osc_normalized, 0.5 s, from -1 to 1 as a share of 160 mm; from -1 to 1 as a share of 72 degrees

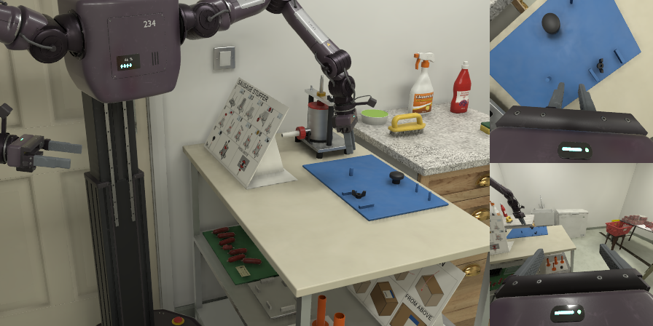R 340 -282 336, 54 83 -14, 84 -53 12, 110. L 319 640 134, 19 10 -98, 54 -84 2, 27. Base. Camera 1532 -673 821, -74 54 -39, 59 81 0

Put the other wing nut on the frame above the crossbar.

[0.002, 0.000, -0.001, 0.000, 0.000, 0.000, -1.00, 0.509, -0.306, -0.317, -0.007, 0.033, -0.046, 0.50, 0.000, 0.000, 0.000]
